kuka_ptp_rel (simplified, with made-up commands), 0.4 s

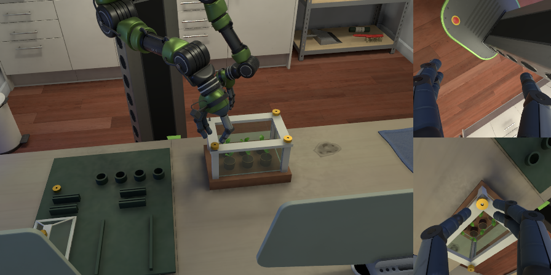R joints -12 8 86 7 -54 169, 569 -106 959, 1 -1 -100, -93 -36 0, 36, tips 0 -27 146, 12 26 147, -12 26 147. L joints 34 -10 45 0 -95 0, 78 218 704, -28 -20 -94, -77 -53 34, 126, tips 0 75 145, 12 -74 147, -12 -74 147. Torso joints 825. Base. Camera 1292 -554 1640, -67 39 -63, 52 85 -3

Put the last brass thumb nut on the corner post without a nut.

R: PTP_REL {A1 0.65, A2 -0.68, A3 0.96, A4 0.75, A5 -0.14, A6 -0.77}
R: GRIP(36.4)
L: PTP_REL {A1 -0.87, A2 -1.02, A3 1.48, A4 0.68, A5 -0.15, A6 0.63}
SET_base({forward -11.1, left -22.7, turn_left 0.01})
